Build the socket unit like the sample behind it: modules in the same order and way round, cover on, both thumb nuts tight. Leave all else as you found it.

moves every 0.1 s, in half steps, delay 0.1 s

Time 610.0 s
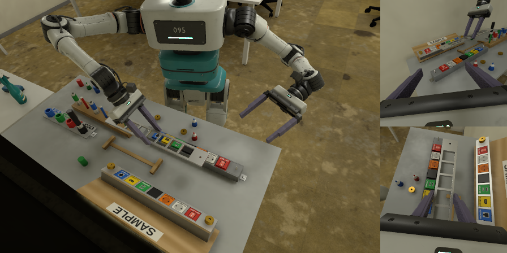C550 R460661374546585473450500413057e376585442 L544656374418532452450501586128e607655479

R608506495
R598528496
R582548499
R552552500
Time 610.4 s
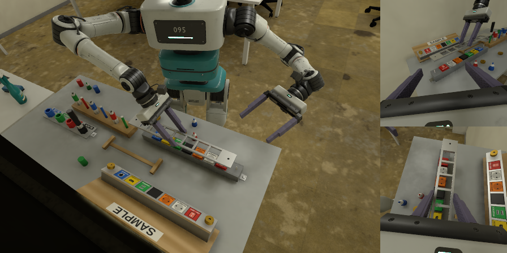C550 R482667373546585473450500413057e392584431 L544656374418532452450501586128e606655479

R526544500
R508528499500500500500
R502514500
hold
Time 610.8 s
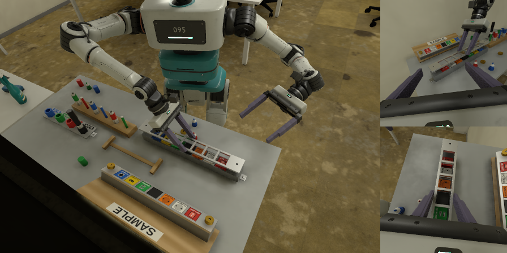C550 R486674373546585473451500413057e396587428 L544656374418532452450501586128e606655479

R498500500
hold
hold
R500504500
R500510500
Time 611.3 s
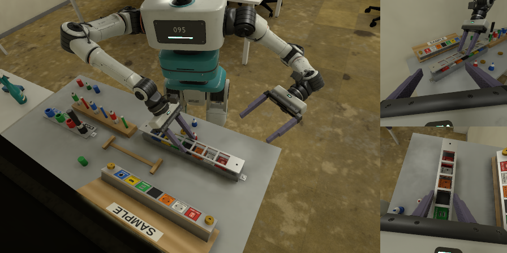C550 R486674373546585473451500413057e396587428 L544656374418532452450501586128e606655479

R500512500
R500512500
R500514502
R500518502
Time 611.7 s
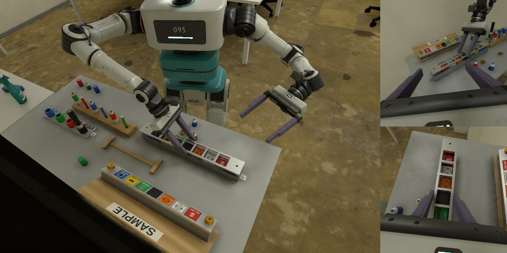C550 R486677373546585473451500413057e396588427 L544656374418532452450501586128e606655479

R500518500
R500514498
R500508500
R498506500
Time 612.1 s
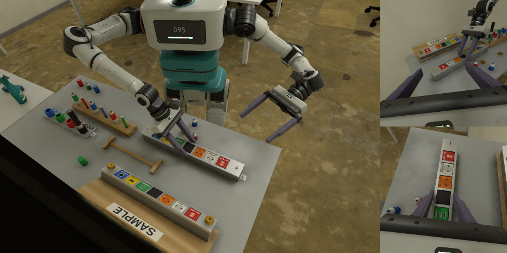C550 R486681373546585473451500413057e397591426 L544656374418532452450501586128e606655479

hold
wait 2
R500502500500500500511
hold
hold
